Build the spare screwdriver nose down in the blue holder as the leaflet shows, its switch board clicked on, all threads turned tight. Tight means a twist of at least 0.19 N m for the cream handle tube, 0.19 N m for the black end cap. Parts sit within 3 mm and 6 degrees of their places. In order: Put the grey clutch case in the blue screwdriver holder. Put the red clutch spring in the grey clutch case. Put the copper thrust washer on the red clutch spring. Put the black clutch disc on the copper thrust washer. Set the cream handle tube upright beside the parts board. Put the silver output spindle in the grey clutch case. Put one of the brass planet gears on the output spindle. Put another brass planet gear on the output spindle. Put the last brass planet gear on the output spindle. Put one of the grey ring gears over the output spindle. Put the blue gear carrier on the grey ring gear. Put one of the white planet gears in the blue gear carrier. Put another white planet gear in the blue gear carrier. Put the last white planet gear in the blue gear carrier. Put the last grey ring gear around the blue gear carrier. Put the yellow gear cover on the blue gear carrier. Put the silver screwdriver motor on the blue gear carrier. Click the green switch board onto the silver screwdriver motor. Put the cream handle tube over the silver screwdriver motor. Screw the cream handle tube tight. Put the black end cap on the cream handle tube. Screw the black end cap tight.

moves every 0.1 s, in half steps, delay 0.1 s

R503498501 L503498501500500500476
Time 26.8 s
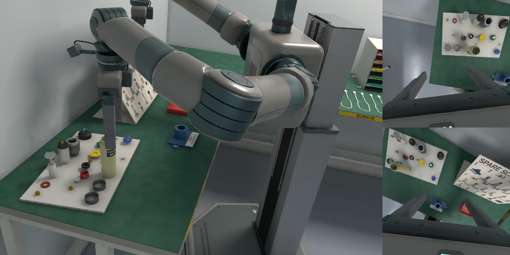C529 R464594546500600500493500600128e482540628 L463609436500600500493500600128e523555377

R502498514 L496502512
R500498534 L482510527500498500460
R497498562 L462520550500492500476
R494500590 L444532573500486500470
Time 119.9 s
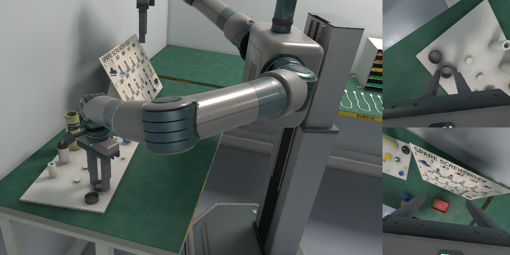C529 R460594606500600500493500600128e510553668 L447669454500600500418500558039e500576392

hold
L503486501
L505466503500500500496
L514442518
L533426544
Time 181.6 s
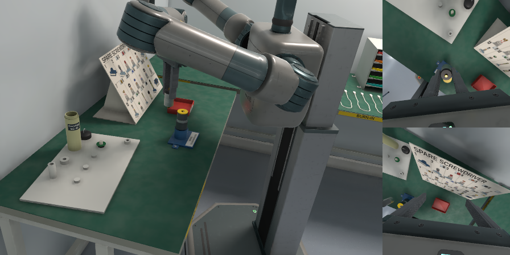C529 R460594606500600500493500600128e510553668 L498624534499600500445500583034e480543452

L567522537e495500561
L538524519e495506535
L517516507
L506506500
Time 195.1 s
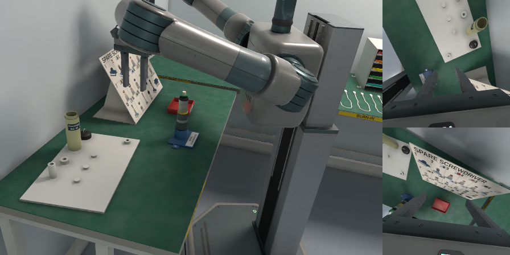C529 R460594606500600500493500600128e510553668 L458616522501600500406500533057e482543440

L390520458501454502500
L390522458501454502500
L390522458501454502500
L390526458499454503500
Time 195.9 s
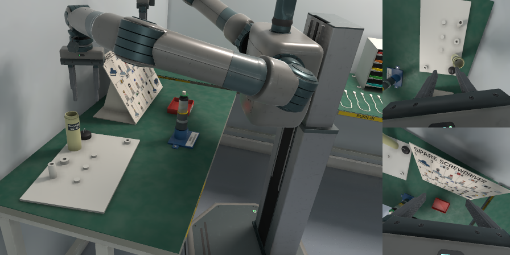C529 R460594606500600500493500600128e510553668 L420626508501600500402501481057e478554446

L456544483501488502500
L481530494
hold
L500504500
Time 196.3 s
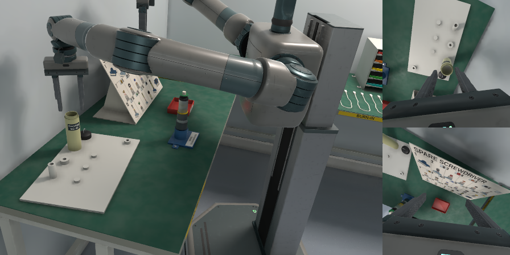C529 R460594606500600500493500600128e510553668 L413632506501600500404501473057e476559448

hold
hold
L503516497
L504534499
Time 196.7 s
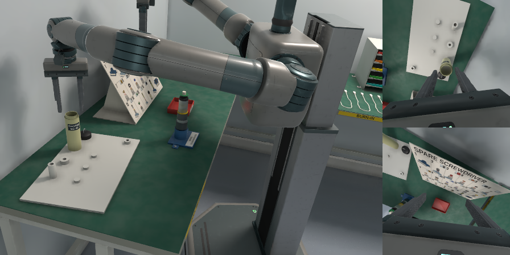C529 R460594606500600500493500600128e510553668 L412633506500600500404500473057e476559448

L504552499
L502558499
L502556499e492532509
L502548499e495522510
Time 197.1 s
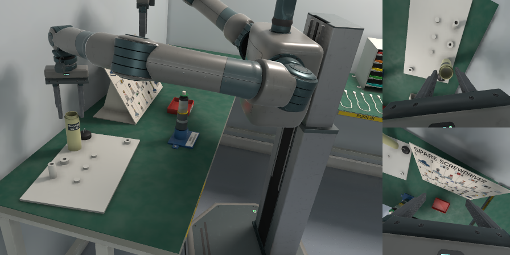C529 R460594606500600500493500600128e510553668 L412642506500600500404500473057e475564448

L503538501e495520510
L504530499
L502518499
hold
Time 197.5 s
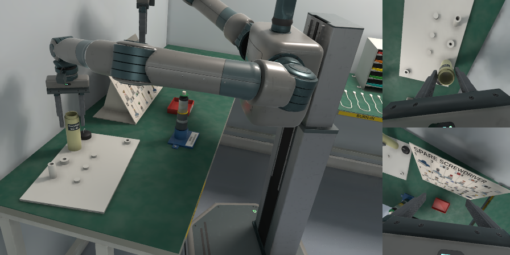C529 R460594606500600500493500600128e511553668 L412648506500600500404500473057e475567448

hold
hold
L504498499500498500482
hold
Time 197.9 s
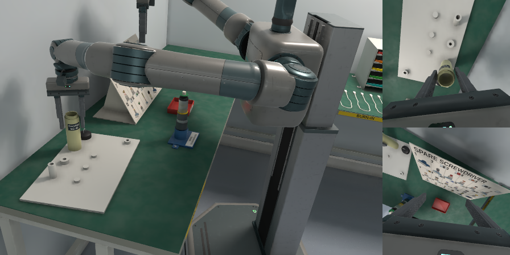C529 R460594606500600500493500600128e511553668 L412649506500600500404500473055e475567448

hold
hold
L503494497
L504476499
L508454499500498500490
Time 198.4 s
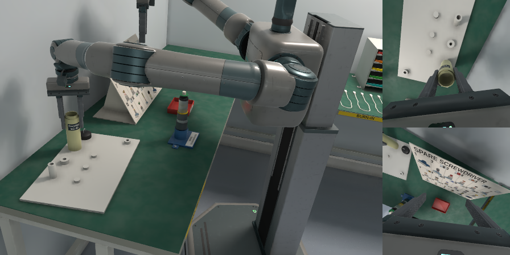C529 R460594606500600500493500600128e511553668 L413648506500600500404500472046e475567448

L523424505500490500500
L542404513500480500500
L566396521500470500500
L585402527500462500500
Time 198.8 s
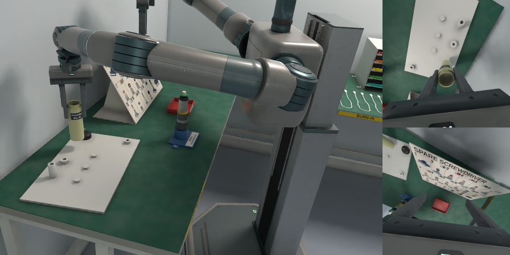C529 R460594606500600500493500600128e511553668 L418634508500600500407500463046e477557446

L599412531500456500500
L608420534499454498500
L614428538501452497500e527428491
L616434540501452497500
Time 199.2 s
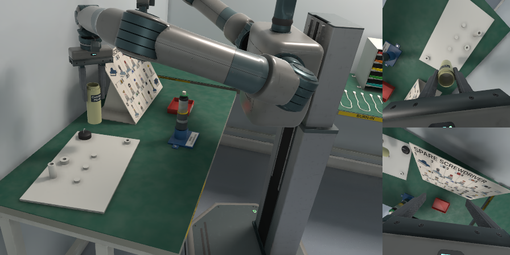C529 R460594606500600500493500600128e511553668 L435621514499600500420499441046e481544442

L620438539501452497500
L623442540499452498500
L623446540499454498500
L623450540499454498500
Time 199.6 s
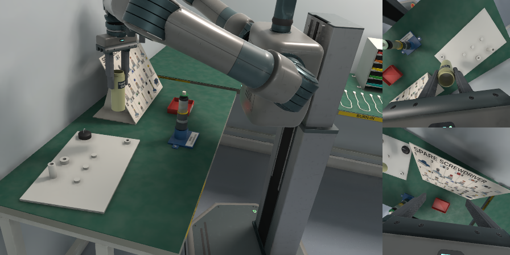C529 R460594606500600500493500600128e510553668 L455611521499600500439499421046e487532442

L623450542502454499500e537430522
L623452542502452499500e540426527
L625452541502452499500e544426532
L625456541501452497500e544430538
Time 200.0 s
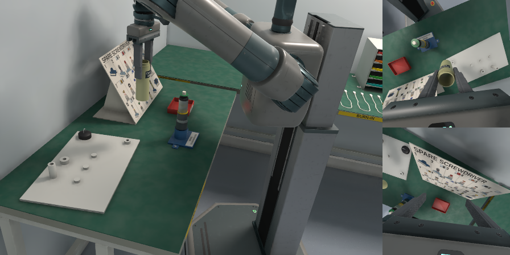C529 R460594606500600500493500600128e510553668 L475603528499600500463500407046e494519446

L626458543501454497500
L625462541499454498500
L621470540499462498500
L609482536499470498500
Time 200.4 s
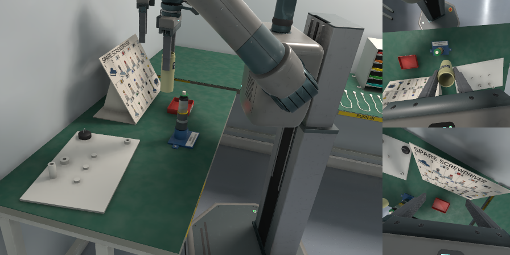C529 R460594606500600500493500600128e510553668 L496596535499600500489500401046e503506453

L582502526501482497500
L552518517502490499500
L525518506
L511510501
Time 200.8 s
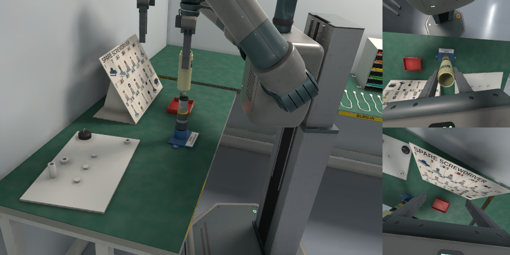C529 R460594606500600500493500600128e510553668 L506598539500600500497500400046e506503458

hold
hold
R504498499
hold
